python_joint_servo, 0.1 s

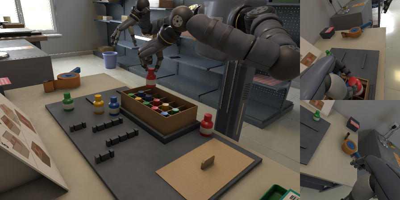R joints 55 58 -38 131 57 -98 54, 473 -247 191, 0 0 -100, 100 0 0, 96, tips 15 -12 123, 21 106 124, 4 106 125, -13 107 122, -28 104 102. L joints 63 55 -52 111 88 -69 18, 503 151 171, -19 -26 -95, -80 60 0, 9, tips 15 -29 124, 16 -62 126, 7 -45 63, -10 -43 56, -22 -42 51. Torso joints 633. Base. Camera 824 847 386, -38 -83 -41, -91 41 3
right.servo_j([0.966, 1.017, -0.656, 2.278, 0.998, -1.711, 0.934])
right.gripper.move(0.096)
right.move_thumb(0.015, -0.012, 0.123)
right.move_index(0.021, 0.106, 0.124)
right.move_middle(0.004, 0.106, 0.125)
right.move_ring(-0.013, 0.107, 0.122)
right.move_little(-0.028, 0.104, 0.102)
left.servo_j([1.101, 0.957, -0.915, 1.930, 1.537, -1.198, 0.315])
left.gripper.move(0.009)
left.move_thumb(0.015, -0.029, 0.124)
left.move_index(0.016, -0.062, 0.126)
left.move_middle(0.007, -0.045, 0.063)
left.move_ring(-0.010, -0.043, 0.056)
left.move_little(-0.022, -0.042, 0.051)
torso.move(0.633)
base.move(0.000, 0.000, 0.000)

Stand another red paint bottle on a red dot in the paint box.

right.servo_j([0.965, 1.018, -0.656, 2.278, 0.998, -1.710, 0.935])
left.servo_j([1.094, 0.948, -0.919, 1.937, 1.537, -1.194, 0.310])
left.gripper.move(0.000)
left.move_thumb(0.017, -0.041, 0.121)
left.move_index(0.017, -0.050, 0.122)
left.move_little(-0.021, -0.041, 0.052)
